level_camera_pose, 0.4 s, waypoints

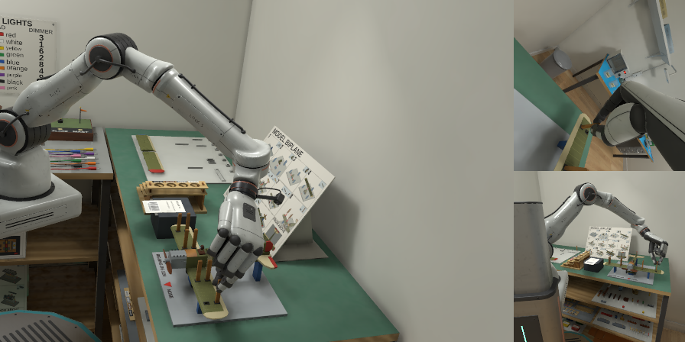R 26 672 976, -36 91 -22, 33 -10 -94, 0, tips 22 55 176, 23 76 178, 9 64 89, -15 61 79, -31 60 72. Base. Camera 793, 6 38 92, 99 -16 0
R507668494464591478533490406000t500500500i500500500m500500500r500500500l500500500 B500500500

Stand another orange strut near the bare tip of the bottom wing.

Rt503517494i503483494r500500499l501500500
